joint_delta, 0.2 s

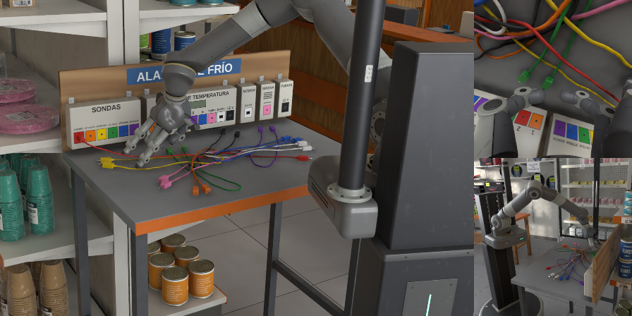R joints -20 49 37 90 -78 51 -49, 591 462 32, 40 9 -91, -55 82 -16, 22, tips 0 -24 158, 30 123 158, 0 22 160, -30 125 156. Torso joints 727. Camera -1175 636 687, 91 -20 -36, -20 -98 4

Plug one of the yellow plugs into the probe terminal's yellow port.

R507471497556490484535500t500500500i500497502m500501500r500500500
